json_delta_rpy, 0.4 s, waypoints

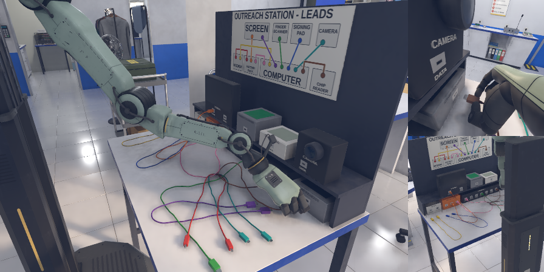R 664 -468 35, 46 0 -89, 5 -100 2, 4, tips 21 40 128, 25 71 131, 8 54 76, -14 51 68. Camera 172 -937 566, 35 84 -42, 92 -39 -1

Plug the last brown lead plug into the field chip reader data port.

{"arm": {"position": {"x": 7.8, "y": 1.0, "z": -2.8}, "rotation": {"roll": -0.2, "pitch": 0.1, "yaw": -0.2}, "grip": 0.00, "thumb": {"thumb_x": 2.0, "thumb_y": 18.0, "thumb_z": -9.5}, "index": {"index_x": 3.0, "index_y": -18.0, "index_z": -11.5}, "middle": {"middle_x": 0.0, "middle_y": 0.0, "middle_z": -0.5}, "ring": {"ring_x": 0.0, "ring_y": 0.5, "ring_z": -0.5}}}
